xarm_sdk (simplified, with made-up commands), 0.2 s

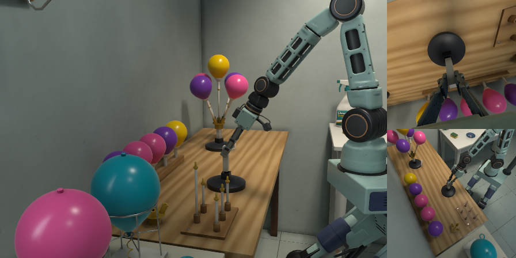R 437 -227 141, 49 -18 -86, 34 94 0, 19. Base. Camera 591 1079 517, -2 -98 -22, -100 3 -3
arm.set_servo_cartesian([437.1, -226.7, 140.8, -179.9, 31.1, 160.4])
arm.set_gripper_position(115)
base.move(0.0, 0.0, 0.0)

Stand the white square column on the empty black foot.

arm.set_servo_cartesian([436.8, -226.9, 135.7, -179.9, 31.1, 160.4])
arm.set_gripper_position(9)
base.move(0.0, -0.1, 0.0)
